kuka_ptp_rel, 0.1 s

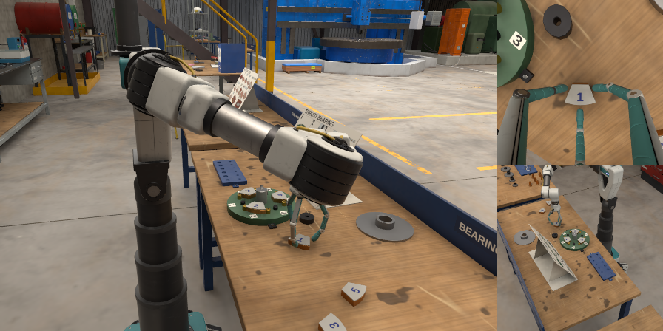R joints 68 51 -88 112 -109 81 -40, 405 -159 845, 0 0 -100, 20 -98 0, 59, tips 0 -36 199, 31 18 200, -31 18 200. Torso joints 416. Base. Camera -19 -991 1434, 28 89 -37, 96 -29 1

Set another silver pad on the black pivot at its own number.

GRIP(50.3)
SET_thumb({thumb_x 0.0, thumb_y 1.0, thumb_z 0.0})
SET_middle({middle_x 1.1, middle_y -0.7, middle_z 0.0})
